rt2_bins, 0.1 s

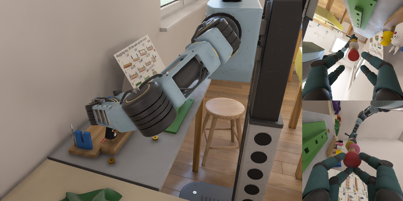R 257 -241 140, 29 94 16, -10 -14 99, 28, tips 19 -23 130, 19 21 130, -19 5 130, -19 -4 131. L 349 107 194, -28 -95 -16, 88 -19 -43, 38, tips 19 27 131, 19 -27 131, -19 -27 131, -19 27 131. Base. Camera 32 908 631, 28 -84 -47, -95 -31 -3

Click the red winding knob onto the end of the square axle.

0 128 128 128 128 128 128 226 128 128 128 128 128 128 128 128 128 128 128 128 128 128 128 128 128 128 167 128 128 128 128 128 128 128 128 128 128 128 128 130 129 123
